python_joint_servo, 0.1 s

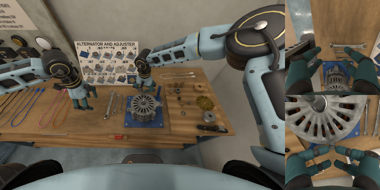R joints 115 3 -131 83 -61 57 169, 500 -11 108, 8 -2 -100, 27 96 0, 11, tips 19 -14 108, 19 13 108, -19 11 107, -19 -10 108. L joints 108 73 -108 128 -86 86 54, 379 260 164, 1 0 -100, 100 0 1, 55, tips 19 35 132, 19 -36 131, -19 -35 131, -19 35 131. Torso joints 739. Base. Head 0 54. Camera 127 2 577, 58 0 -81, 0 -100 0
right.servo_j([2.007, 0.054, -2.289, 1.452, -1.059, 0.994, 2.947])
right.gripper.move(0.011)
right.move_thumb(0.019, -0.014, 0.108)
right.move_index(0.019, 0.013, 0.108)
right.move_middle(-0.019, 0.011, 0.107)
right.move_ring(-0.019, -0.010, 0.108)
left.servo_j([1.891, 1.266, -1.877, 2.234, -1.503, 1.509, 0.948])
left.gripper.move(0.055)
left.move_thumb(0.019, 0.035, 0.132)
left.move_index(0.019, -0.036, 0.131)
left.move_middle(-0.019, -0.035, 0.131)
left.move_ring(-0.019, 0.035, 0.131)
torso.move(0.739)
base.move(0.000, 0.000, 0.000)
head.move(0.001, 0.950)

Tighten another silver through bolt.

right.servo_j([1.997, 0.062, -2.272, 1.448, -1.073, 1.001, 2.845])
right.move_middle(-0.019, 0.012, 0.108)
right.move_ring(-0.019, -0.013, 0.108)
left.move_thumb(0.019, 0.036, 0.131)
left.move_index(0.019, -0.035, 0.131)
left.move_ring(-0.019, 0.034, 0.131)
head.move(0.000, 0.950)
